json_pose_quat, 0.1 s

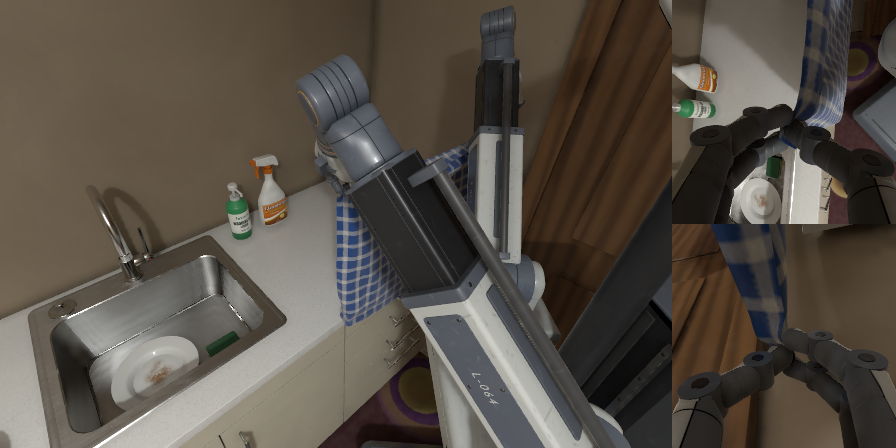R -73 -624 1361, -41 -28 -87, 60 -80 -2, 0, tips 0 -3 140, 12 6 145, -12 5 144. L 348 -198 1362, -3 -58 -82, -67 62 -41, 0, tips 0 9 144, 12 -1 145, -12 -3 145. Camera 323 340 1675, 6 -80 -60, -100 -7 -1
{"right": {"position": [-0.073, -0.624, 1.361], "rotation": [0.072, 0.916, 0.309, -0.247], "gripper": 0.000, "thumb": [0.000, -0.003, 0.140], "index": [0.012, 0.006, 0.145], "middle": [-0.012, 0.005, 0.144]}, "left": {"position": [0.348, -0.198, 1.362], "rotation": [0.124, 0.338, -0.891, 0.276], "gripper": 0.000, "thumb": [0.000, 0.009, 0.144], "index": [0.012, -0.001, 0.145], "middle": [-0.012, -0.003, 0.145]}}

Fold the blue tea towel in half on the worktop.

{"right": {"position": [-0.073, -0.624, 1.362], "rotation": [0.073, 0.916, 0.309, -0.247], "thumb": [0.000, 0.017, 0.128], "index": [0.012, -0.014, 0.134], "middle": [-0.012, -0.013, 0.134]}, "left": {"thumb": [0.000, -0.019, 0.126], "index": [0.012, 0.020, 0.132], "middle": [-0.012, 0.019, 0.132]}}
